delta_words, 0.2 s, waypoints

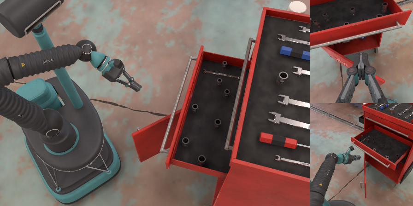R -130 1099 670, 76 54 -37, -47 7 -88, 0. Camera 1900, -5 88 48, 100 6 0

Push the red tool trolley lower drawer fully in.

R right 66 down 67 away 13 tipaway 1 ccw 8 tipleft 9
